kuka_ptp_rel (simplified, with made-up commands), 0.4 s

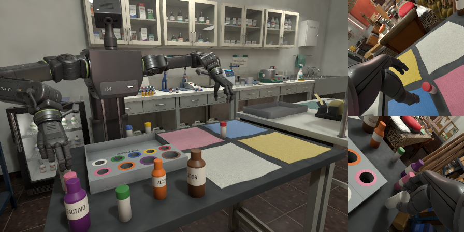R joints 62 74 -73 113 51 -56 49, 515 -327 91, 0 0 -100, 100 0 0, 23, tips 13 21 104, 21 56 105, 6 56 105, -8 35 48, -18 35 43. L joints 118 80 -120 119 67 -58 47, 494 339 183, 0 0 -100, -100 0 0, 60, tips 13 -4 105, 20 -76 106, 5 -76 105, -8 -34 56, -18 -33 50. Torso joints 714. Base. Camera 1075 -366 327, -78 57 -23, 60 80 -4

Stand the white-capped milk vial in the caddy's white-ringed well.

R: PTP_REL {A1 2.90, A2 0.20, A3 2.57, A4 4.97, A5 2.25, A6 -6.59, A7 1.63}
R: GRIP(7.9)
L: GRIP(59.8)
